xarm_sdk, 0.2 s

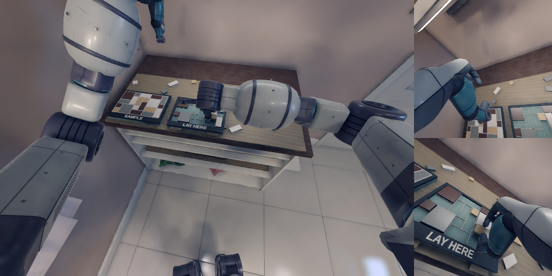R 688 -104 47, -1 0 -100, 93 -36 0, 10, tips 24 36 133, 26 77 135, 9 55 79. L 838 48 336, 0 0 -100, -100 0 0, 33, tips 23 -22 138, 24 -95 140, 9 -54 93. Base. Camera 200 -11 615, 54 -9 -84, -16 -99 0
right.set_servo_cartesian([687.8, -104.2, 47.3, -179.7, 0.4, 68.7])
right.set_gripper_position(72)
right.move_thumb(24.3, 35.6, 133.3)
right.move_index(26.3, 77.2, 135.0)
right.move_middle(8.6, 55.1, 78.7)
left.set_servo_cartesian([837.5, 48.2, 336.0, -180.0, -0.1, -90.0])
left.set_gripper_position(233)
left.move_thumb(23.3, -21.5, 138.4)
left.move_index(23.9, -94.7, 139.7)
left.move_middle(8.6, -54.3, 92.9)
base.move(0.0, 0.0, 0.0)

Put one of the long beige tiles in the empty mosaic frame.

right.set_servo_cartesian([688.8, -104.4, 43.2, -179.8, 0.4, 69.1])
right.set_gripper_position(0)
right.move_thumb(25.0, 42.3, 130.5)
right.move_index(27.3, 70.7, 132.2)
right.move_middle(8.6, 55.1, 78.6)
left.set_servo_cartesian([837.4, 48.0, 336.0, -180.0, -0.1, -90.0])
left.set_gripper_position(234)
left.move_thumb(23.1, -21.6, 138.2)
left.move_index(24.0, -94.3, 139.7)
left.move_middle(8.6, -54.3, 93.0)
